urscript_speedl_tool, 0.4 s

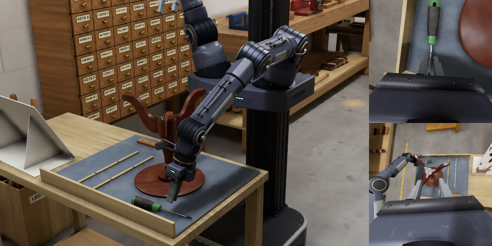R -66 265 1718, -19 80 -56, -87 13 48, 44. L -62 783 1345, -30 95 -6, 45 20 87, 14. Base. Camera 848, -1 37 93, 100 3 0

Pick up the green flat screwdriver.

speedl(in_tool([0.002, 0.000, -0.003, 0.00, 0.00, -0.03]), a=5) # right
rq_move(153) # right
speedl(in_tool([0.007, 0.001, 0.019, 0.00, 0.00, 0.00]), a=5) # left
rq_move(222) # left
set_base([0.000, 0.000, 0.000])
